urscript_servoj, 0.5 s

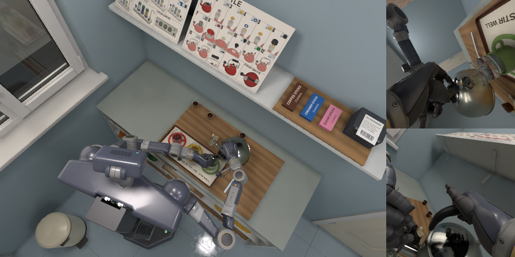R joints 104 78 -89 104 -37 39 107, 466 -339 1063, 56 33 -76, 57 51 64, 0, tips 66 95 79, 22 40 67, 5 40 59, -12 40 54, -29 45 58. L joints -12 45 -63 86 45 -26 -88, 392 -320 1005, 71 -68 -21, 69 72 2, 0, tips 16 -35 123, 17 -55 124, 6 -45 62, -10 -42 56, -22 -41 51. Torso joints 571. Base. Camera -90 -300 2347, 41 11 -91, 37 -93 5
servoj([1.8085, 1.3561, -1.5525, 1.8088, -0.6493, 0.6865, 1.8612]) # right
rq_move(255) # right
set_thumb([0.066, 0.095, 0.079]) # right
set_index([0.022, 0.040, 0.067]) # right
set_middle([0.005, 0.040, 0.059]) # right
set_ring([-0.012, 0.040, 0.054]) # right
set_little([-0.029, 0.045, 0.058]) # right
servoj([-0.2092, 0.7846, -1.1055, 1.5002, 0.7833, -0.4500, -1.5289]) # left
rq_move(255) # left
set_thumb([0.016, -0.035, 0.123]) # left
set_index([0.017, -0.055, 0.124]) # left
set_middle([0.006, -0.045, 0.062]) # left
set_ring([-0.010, -0.042, 0.056]) # left
set_little([-0.022, -0.041, 0.051]) # left
set_torso([0.571])
set_base([0.000, 0.000, 0.0000])

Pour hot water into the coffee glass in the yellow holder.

servoj([1.7785, 1.3851, -1.5512, 1.7651, -0.6379, 0.7049, 1.9221]) # right
set_thumb([0.064, 0.096, 0.079]) # right
set_index([0.022, 0.042, 0.063]) # right
set_middle([0.005, 0.044, 0.055]) # right
set_ring([-0.012, 0.043, 0.051]) # right
set_little([-0.029, 0.046, 0.058]) # right
servoj([-0.2213, 0.8012, -1.1040, 1.4718, 0.7968, -0.4371, -1.5343]) # left
rq_move(254) # left
set_thumb([0.020, -0.074, 0.102]) # left
set_index([0.025, -0.019, 0.100]) # left
set_middle([0.006, -0.044, 0.063]) # left
set_ring([-0.011, -0.042, 0.056]) # left
set_little([-0.021, -0.041, 0.051]) # left
set_torso([0.572])
set_base([0.000, 0.000, 0.0001])
